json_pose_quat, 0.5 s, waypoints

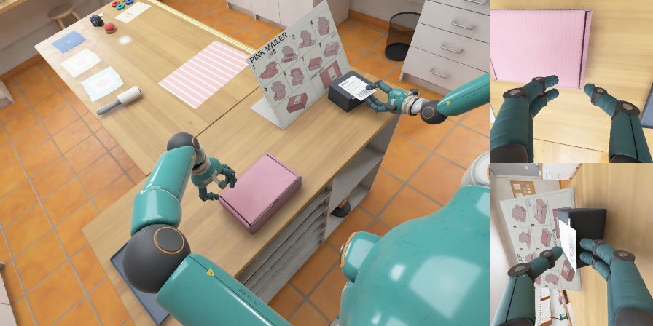R 477 -527 922, 94 -14 -32, -32 4 -95, 26, tips 0 -22 146, 12 21 146, -12 21 146. L 553 102 977, -7 -14 -99, -1 99 -14, 38, tips 0 28 146, 12 -27 147, -12 -27 147. Base. Camera 126 224 1697, 51 -26 -82, -66 -73 -18
{"right": {"position": [0.477, -0.527, 0.922], "rotation": [0.381, -0.533, 0.614, -0.442], "gripper": 0.026, "thumb": [0.000, -0.022, 0.146], "index": [0.012, 0.021, 0.146], "middle": [-0.012, 0.021, 0.146]}, "left": {"position": [0.553, 0.102, 0.977], "rotation": [0.033, 0.005, -0.997, 0.070], "gripper": 0.038, "thumb": [0.000, 0.028, 0.146], "index": [0.012, -0.027, 0.147], "middle": [-0.012, -0.027, 0.147]}, "base": [0.000, 0.000, 0.000]}

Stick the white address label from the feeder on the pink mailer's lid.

{"right": {"position": [0.479, -0.528, 0.922], "index": [0.012, 0.022, 0.147]}, "left": {"gripper": 0.039}}
